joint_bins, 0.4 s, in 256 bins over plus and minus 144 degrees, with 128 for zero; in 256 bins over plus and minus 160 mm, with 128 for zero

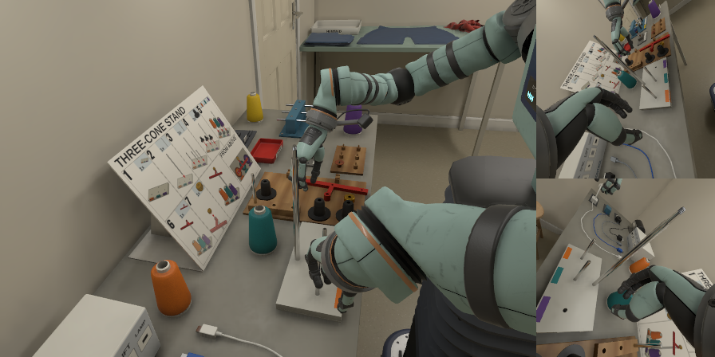R joints 52 27 -45 103 77 -84 32, 453 20 161, 0 3 -100, 50 86 3, 20, tips 13 23 104, 20 56 105, 6 56 105. L joints 60 108 -77 129 117 -33 -18, 358 321 202, -1 0 -100, -66 76 0, 32, tips 13 -17 105, 20 -62 106, 5 -62 105. Torso joints 301. Base. Camera 325 627 587, 28 -78 -55, -95 -29 -7

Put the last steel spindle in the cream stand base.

132 128 131 111 133 133 114 63 128 128 128 128 128 128 128 128 128 128 128 128 128 128 128 128 101 128 128 128 128 128 128 128 128 128 128 128 128 128
